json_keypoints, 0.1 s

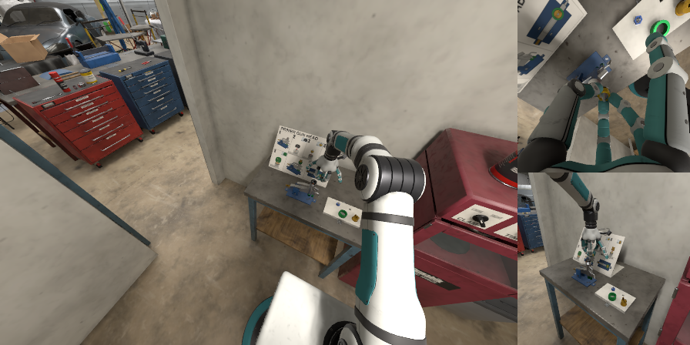R 699 205 218, 0 -1 -100, -100 8 0, 14, tips 0 -16 147, 90 -29 145, 9 12 147, -8 11 147, -90 -29 145. Base. Camera 13 226 922, 59 31 -74, 46 -89 0
{"arm": {"points": [699.2, 205.3, 338.3, 716.2, 203.3, 218.3, 682.4, 206.0, 218.2], "thumb": [0.0, -15.8, 146.9], "index": [89.7, -29.2, 145.2], "middle": [8.9, 12.2, 147.4], "ring": [-8.4, 11.2, 146.7], "little": [-89.5, -28.9, 145.1]}, "base": [0.0, 0.0, 0.000]}

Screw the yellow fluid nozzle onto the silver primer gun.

{"arm": {"points": [697.3, 229.2, 330.5, 707.0, 230.1, 210.5, 687.1, 227.9, 210.5], "thumb": [0.0, -6.4, 142.2], "index": [89.9, -29.2, 144.6], "middle": [4.1, 4.0, 142.6], "ring": [-4.5, 6.0, 143.5], "little": [-90.0, -29.2, 145.0]}, "base": [0.0, -0.2, 0.000]}
